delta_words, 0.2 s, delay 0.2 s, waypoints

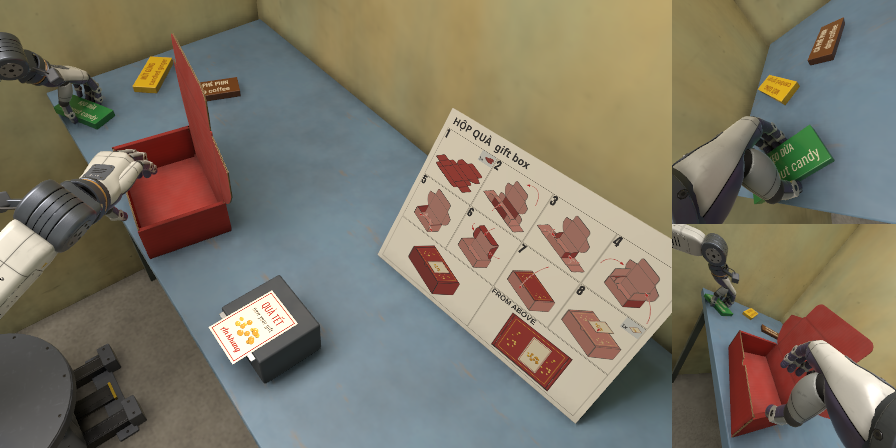R -353 644 623, 4 92 39, 10 -39 91, 60, tips 15 9 125, 21 84 125, 4 84 126, -12 85 122, -28 87 109. L -601 790 1042, 0 100 0, -48 0 -88, 54, tips 16 -10 125, 21 -79 125, 4 -80 125, -13 -80 122, -28 -75 109. Camera 1604, 0 76 65, 100 1 0

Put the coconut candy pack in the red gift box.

R right 0 tipaway 0 open 1t500500500i500500500m500500500r500500500l500500500 L up 3 tipaway 0 close 15t499482498i500510499m501507499r500503500l500500500
